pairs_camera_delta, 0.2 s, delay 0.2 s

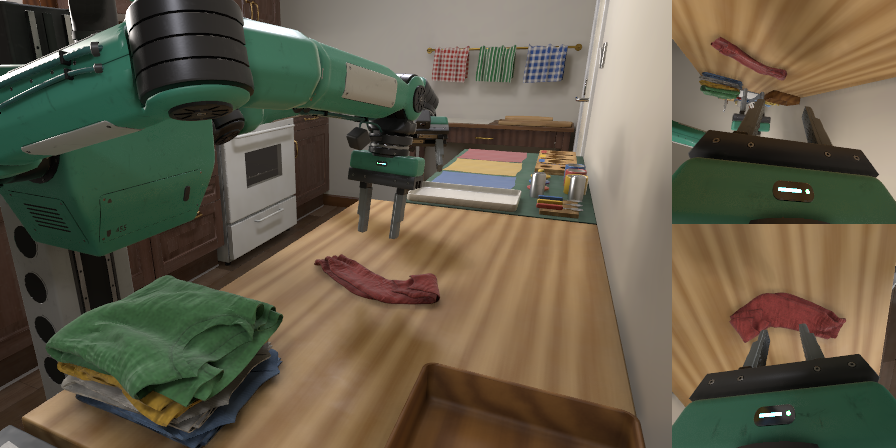R 70 6 761, -11 97 22, -89 -19 42, 44. L 177 -122 945, -7 81 -58, 100 3 -8, 57. Base. Camera 352, -1 -95 -32

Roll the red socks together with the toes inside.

R: position x=+27 y=+8 z=-28 rotation rx=+5.1 ry=-8.8 rz=-1.7 | L: position x=+0 y=+0 z=+0 | base forward=+0 left=+0 turn_left=+0.0
